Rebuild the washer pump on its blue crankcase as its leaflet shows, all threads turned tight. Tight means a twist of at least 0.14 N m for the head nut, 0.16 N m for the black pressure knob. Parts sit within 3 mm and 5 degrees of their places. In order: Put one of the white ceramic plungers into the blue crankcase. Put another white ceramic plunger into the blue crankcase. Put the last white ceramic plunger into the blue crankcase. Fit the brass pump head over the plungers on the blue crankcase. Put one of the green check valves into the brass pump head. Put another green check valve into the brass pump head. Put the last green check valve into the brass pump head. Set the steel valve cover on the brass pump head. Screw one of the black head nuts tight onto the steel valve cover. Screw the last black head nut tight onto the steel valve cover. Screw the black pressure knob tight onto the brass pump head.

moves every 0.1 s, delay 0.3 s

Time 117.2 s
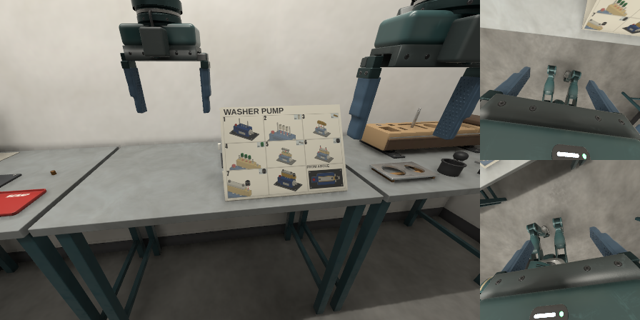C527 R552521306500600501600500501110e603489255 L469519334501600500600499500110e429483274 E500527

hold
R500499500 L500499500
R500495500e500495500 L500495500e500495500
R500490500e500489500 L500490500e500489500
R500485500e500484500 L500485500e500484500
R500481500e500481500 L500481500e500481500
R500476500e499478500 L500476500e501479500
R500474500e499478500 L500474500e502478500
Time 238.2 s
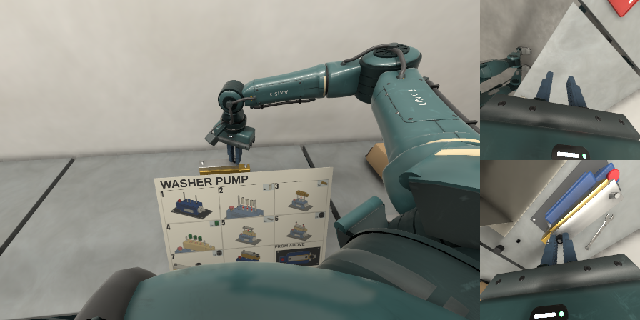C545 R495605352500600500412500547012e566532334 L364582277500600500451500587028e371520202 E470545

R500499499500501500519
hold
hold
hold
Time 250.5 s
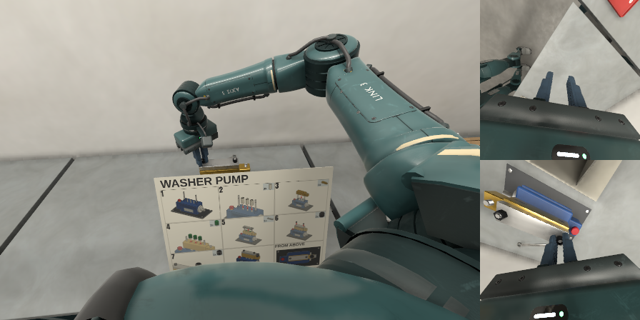C545 R469604350500600500420500440012e540528336 L364582277500600500451500587028e371520202 E470545

R500499500500559500500
R500499500500559500500
R500499500501559499500
R500499499501559499500e496492498
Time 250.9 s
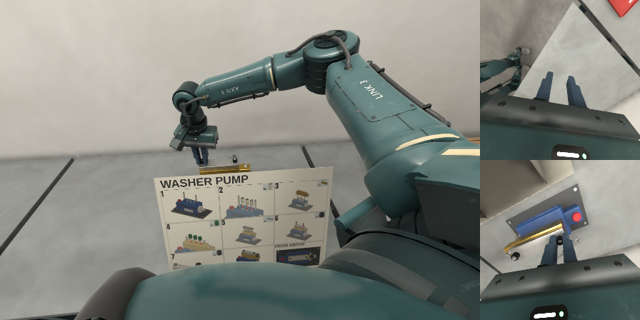C545 R469605350500600500405500531012e539527336 L364582277500600500451500587028e371520202 E470545

R500499499500559499500
R500499500500546500500
R500499500500523500500
hold
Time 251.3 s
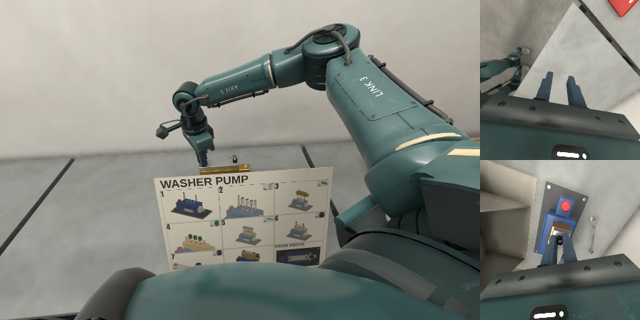C545 R469605350500600500462500592012e538524335 L364582277500600500451500587028e371520202 E470545

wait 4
R499498500
hold
hold
R500498500500500500510
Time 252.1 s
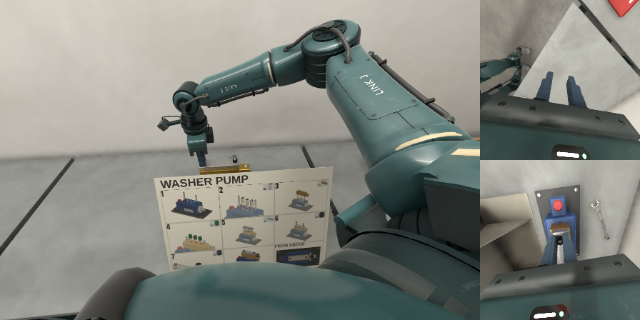C545 R469605350500600500481500598012e538524335 L364582277500600500451500587028e371520202 E470545

R500498500500500500509
hold
hold
R500501499500487499500
R500500499500464500500
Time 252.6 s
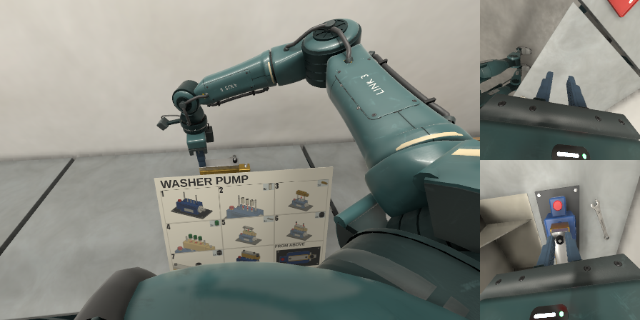C545 R469604350500600500481500598021e538523335 L364582277500600500451500587028e371520202 E470545

R500500500500447500500
R501500500500441500500e501503501
R500501500499440500500
R500500500499440500500
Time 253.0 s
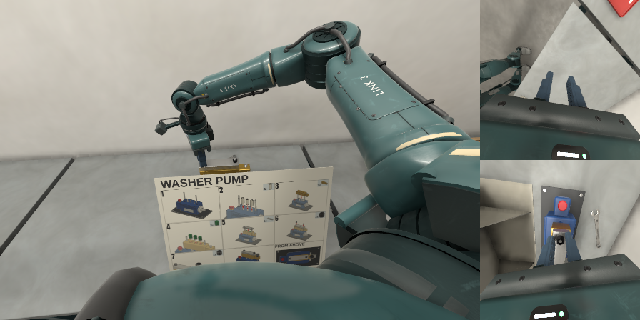C545 R469604350500600500450500586021e538524335 L364582277500600500451500587028e371520202 E470545

R500500500500440500500
R500500500500440500500
R500501500500440500500
R500500500500440500500
